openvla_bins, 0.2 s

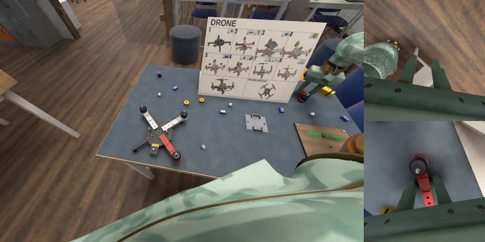R 592 -135 590, 0 55 84, -88 -40 27, 35. L -606 106 309, 0 54 84, -37 -78 50, 31. Base. Head -20 57. Camera 439, 0 -54 -84

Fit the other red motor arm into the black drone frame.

128 128 128 128 128 129 21 128 128 128 128 128 128 72 128 128 128 128 128
